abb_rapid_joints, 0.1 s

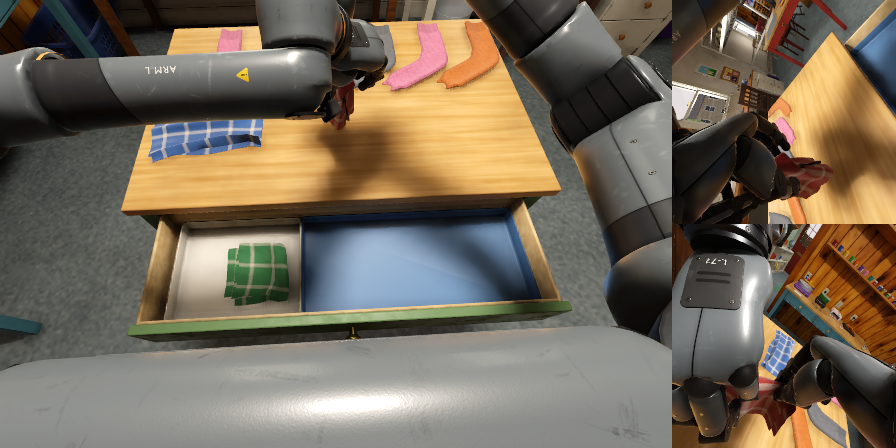R joints 66 35 -38 82 94 -85 -39, 614 -20 323, -1 2 -100, -2 100 2, 0, tips 16 38 125, 24 52 125, 6 51 125, -14 43 56. L joints 73 47 -71 122 43 -65 23, 548 -47 306, 43 20 -88, -43 90 -1, 40, tips 17 -19 123, 26 -75 125, 6 -75 125, -13 -40 66. Torso joints 588. Base. Head -3 63. Camera 113 -4 658, 45 -3 -89, -6 -100 0
T_ROB_R: MoveAbsJ [66.0,35.3,-37.7,82.2,93.7,-84.6,-38.7], vmax, fine, tool0;
T_ROB_R: g_MoveTo 0.0;
T_ROB_R: Set_thumb [16.0,38.4,124.8];
T_ROB_R: Set_index [23.9,52.1,125.4];
T_ROB_R: Set_middle [5.6,51.4,125.1];
T_ROB_R: Set_ring [-13.6,42.8,56.3];
T_ROB_L: MoveAbsJ [72.9,47.3,-70.5,121.7,43.2,-65.5,23.0], vmax, fine, tool0;
T_ROB_L: g_MoveTo 39.7;
T_ROB_L: Set_thumb [17.0,-18.8,123.3];
T_ROB_L: Set_index [26.1,-75.2,124.9];
T_ROB_L: Set_middle [5.6,-74.8,124.9];
T_ROB_L: Set_ring [-13.1,-40.2,66.4];
Set_torso [588.4];
Set_base [0.0,0.0,0.0];
Set_head [-3.4,62.9];

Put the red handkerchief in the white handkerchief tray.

T_ROB_R: Set_thumb [20.2,67.8,112.2];
T_ROB_R: Set_index [22.9,35.5,118.6];
T_ROB_R: Set_middle [5.6,38.6,117.8];
T_ROB_R: Set_ring [-13.4,42.3,56.3];
T_ROB_L: g_MoveTo 30.4;
T_ROB_L: Set_thumb [17.0,-22.7,124.3];
T_ROB_L: Set_index [25.1,-69.2,124.9];
T_ROB_L: Set_middle [5.6,-68.8,124.9];
T_ROB_L: Set_ring [-13.1,-40.2,66.3];
